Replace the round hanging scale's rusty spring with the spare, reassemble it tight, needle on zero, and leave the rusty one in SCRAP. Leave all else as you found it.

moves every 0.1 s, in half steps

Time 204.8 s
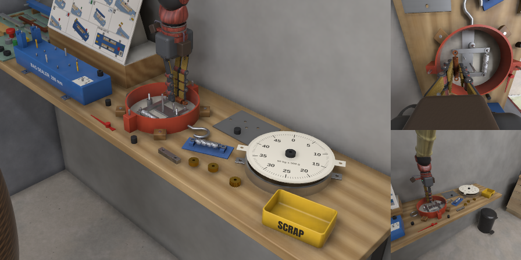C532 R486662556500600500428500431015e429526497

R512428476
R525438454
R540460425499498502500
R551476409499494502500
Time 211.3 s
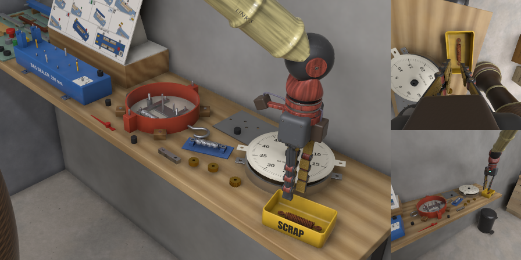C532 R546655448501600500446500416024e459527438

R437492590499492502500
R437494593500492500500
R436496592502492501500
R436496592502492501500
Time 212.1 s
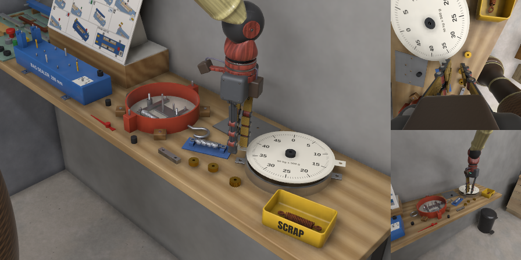C532 R521655487500600500457500410024e447517458

R437498590500492500500
R439498587502492501500
R448506574
R460512557502496501500
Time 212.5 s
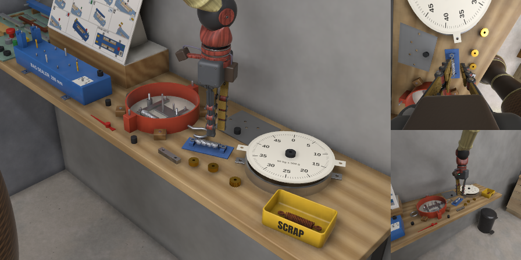C532 R510656504500600500461500408024e441516468

R475518532
R488516514
R494510501
hold
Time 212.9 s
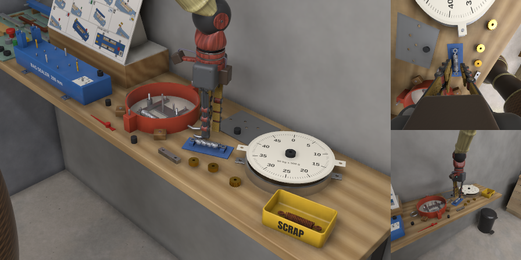C532 R508660508500600500462500408024e441518471

hold
hold
R497510500
R497522500
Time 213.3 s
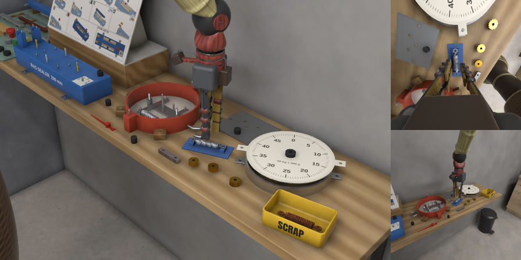C532 R508661508500600500462500408024e441518471

R496530499
R497526500
R496522499
R498514499
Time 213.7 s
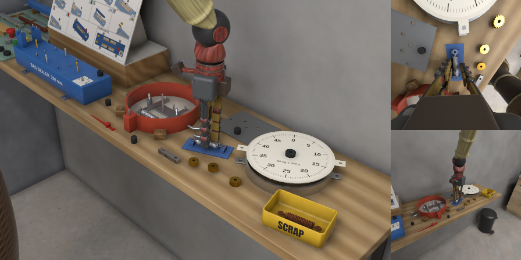C532 R508667508499600500462500408024e443522472

R498506499
hold
hold
R496496499500500500486
hold
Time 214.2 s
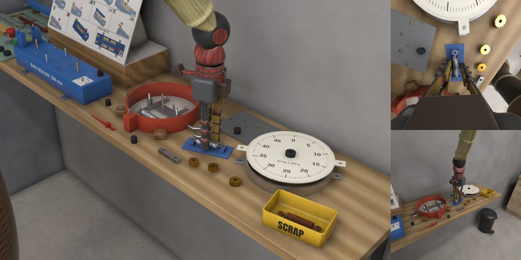C532 R508668508499600500462500408024e443523472

hold
R498496499
hold
hold
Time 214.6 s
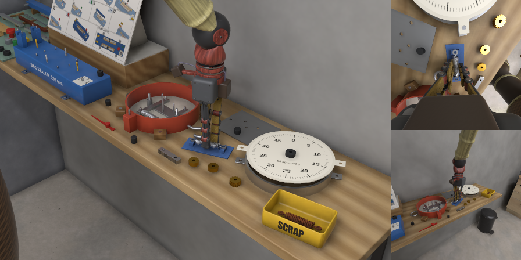C532 R508668507499600500462500408015e443523472

hold
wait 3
R497476500
R496454502501502498500
R491426516501508498500
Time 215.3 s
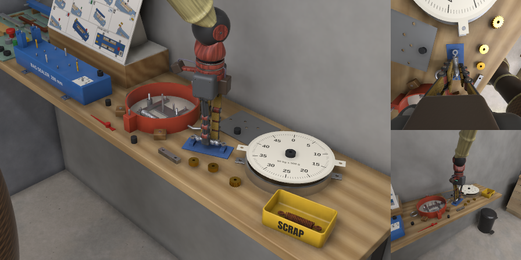C532 R508664508500600501461500408015e442520471

R481414533500514500500
R471424563499520502500
R460448585499522502500
R453476602499524502500
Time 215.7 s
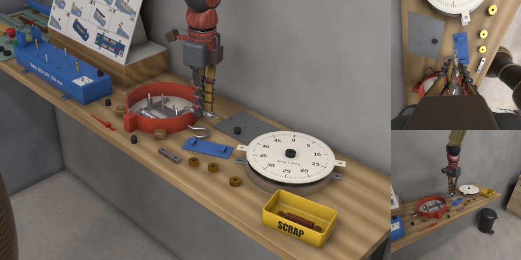C532 R502650519500600500450500413015e435513475

R451488608500526500500
R448496605500526500500
R449496604501524498500
R451500598503522500500
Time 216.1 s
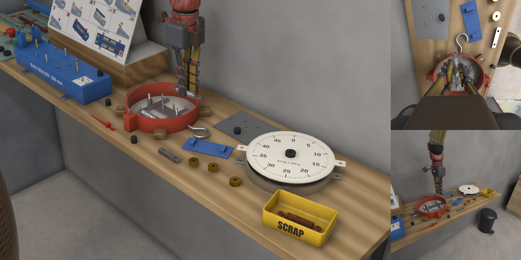C532 R493649541500600499435499424015e430516486

R458504588503520500500
R470514564502512501500
R480522542502506501500
R489538519
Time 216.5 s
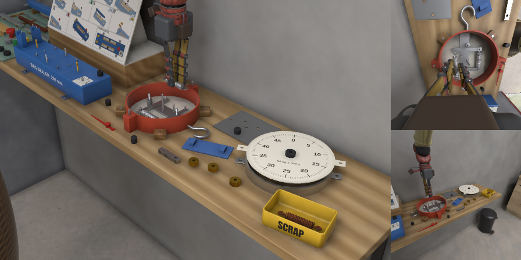C532 R486652556500600500428500431015e427521494

R496548502
R500546497
R501530498
R500514497
